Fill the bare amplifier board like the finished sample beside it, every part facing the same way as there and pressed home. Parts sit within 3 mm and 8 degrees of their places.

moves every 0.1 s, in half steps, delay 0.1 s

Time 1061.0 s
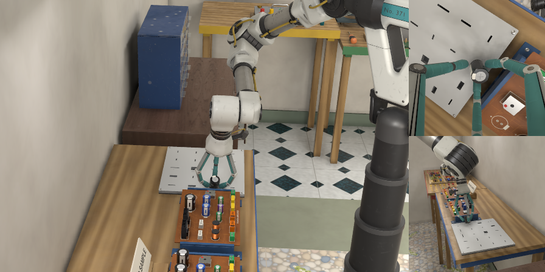C527 R514753667495595530495529405033t500477699i520511699m481511699e539659731

Rt500504500i496498500m504497500
Rt500504501i501500500m499500500
Rt500504501i500501500m499500500
Rt500504500
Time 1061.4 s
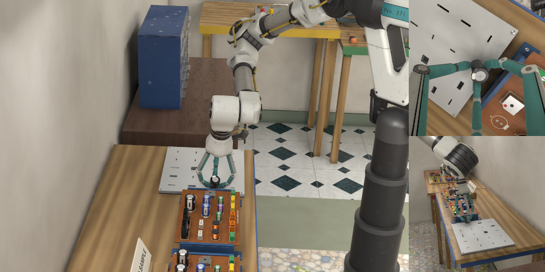C527 R515753667495595530495529405028t500482700i519511700m482510700e539659731

Rt500502499i497499499m502499499
Rt500515494i479488492m520489492
Rt500526489i466480484m533481484
Rt500527489i464480483m533481484
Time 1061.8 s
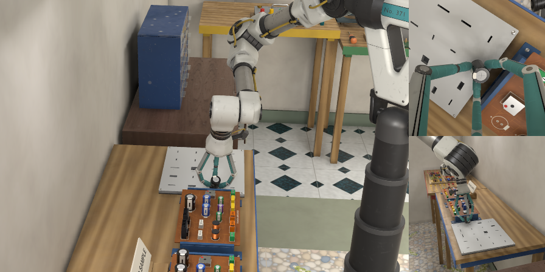C527 R515753667495595530495530405024t500485699i519511699m484509699e539659731

Rt500527489i462479482m535481483
Rt500530487i458476478m540478480
Rt500534484i453473474m544476475
Rt500538482i449471470m548474472
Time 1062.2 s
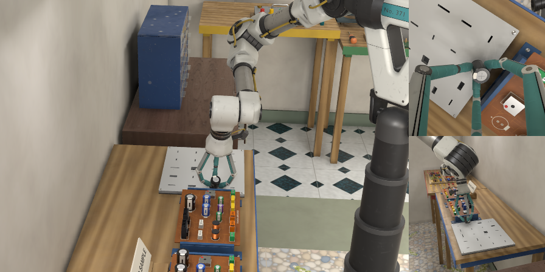C527 R514753667495595530495530405022t500486698i518510699m485508698e539659731

Rt500537482
hold
hold
R504494505488500505500
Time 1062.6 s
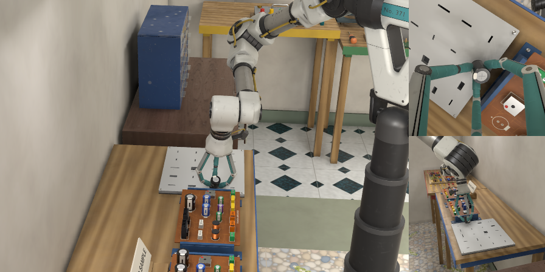C527 R514753667495595530495530405021t500487697i518510699m485508698e539659731

R506490510477498508500
R509488512474496513500
R513488510478496519500t500534484i449470469m549473471
R518490505487494527500
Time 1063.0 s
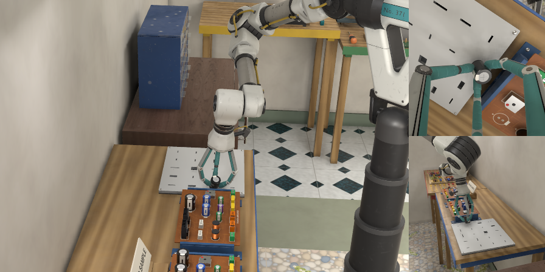C527 R515753668490598519495519402021t500489696i518512699m485510699e540652737

R520490502493494533500t500532486i448469468m550471469
R518490501499496527500
R512490500499498513500
R500490500500502491500m551474469
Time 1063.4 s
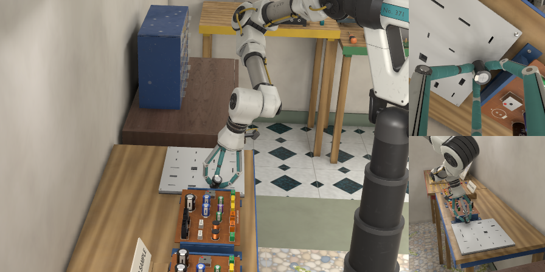C527 R516752668474595515496514401021t500489696i517512699m484508699e543649741

R488496500500504472500t500526490i457472476m545479476
R479496500498506460500t500521493i463476481m539483481
R477496501498506455500
R478496502497508452500t500527489i457475477m543480477
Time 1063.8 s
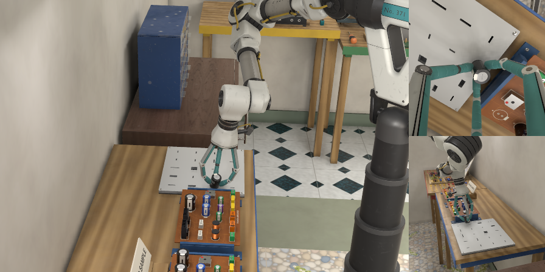C527 R515752669489598514496514401022t500487698i518511699m485508699e540646741

R482496499498508455500t500532486i452474473m546478474
R489496496497506469500t500525491i459479480m538482481
R498496496499502486500t500523492i461479481m537483482
R510496499500498509500t500523491
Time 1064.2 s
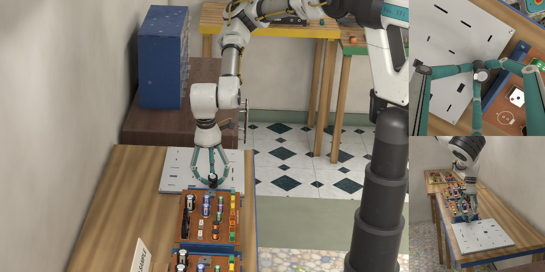C527 R513752669513598513495514401022t500487698i518511699m485509699e536644738

R518496501502496529500
R525498500502494540500
R529498498502494545500
R528498495501492547500
